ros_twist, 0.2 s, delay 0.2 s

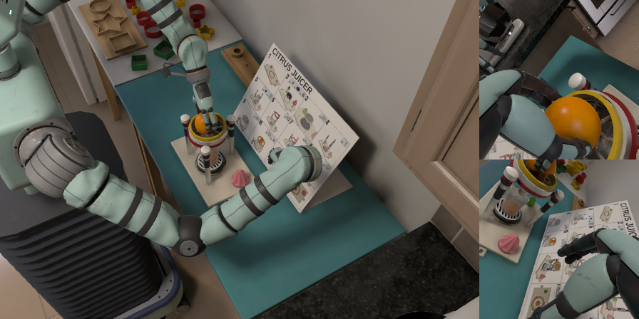R 483 -339 1034, 0 0 -100, 28 96 0, 81, tips 12 -8 104, 18 86 105, 3 86 105. L 413 -77 1017, 1 0 -100, 7 100 0, 51, tips 16 -8 104, 17 -71 105, 3 -71 104. Base. Camera 93 -875 1999, 28 52 -81, 88 -48 -1

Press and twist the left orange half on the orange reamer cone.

right_twist: {linear: {x: 0.000, y: 0.000, z: 0.000}, angular: {x: 0.00, y: 0.00, z: 0.00}}
right_gripper: {position: 0.081}
right_thumb: {thumb_x: 0.000, thumb_y: 0.000, thumb_z: 0.000}
right_index: {index_x: 0.000, index_y: 0.000, index_z: 0.000}
right_middle: {middle_x: 0.000, middle_y: 0.000, middle_z: 0.000}
left_twist: {linear: {x: 0.007, y: 0.007, z: -0.001}, angular: {x: -0.01, y: 0.01, z: -1.50}}
left_gripper: {position: 0.036}
left_thumb: {thumb_x: 0.000, thumb_y: 0.000, thumb_z: 0.000}
left_index: {index_x: 0.000, index_y: 0.000, index_z: 0.000}
left_middle: {middle_x: 0.000, middle_y: 0.000, middle_z: 0.000}
cmd_vel: {linear: {x: 0.000, y: 0.000}, angular: {z: 0.00}}
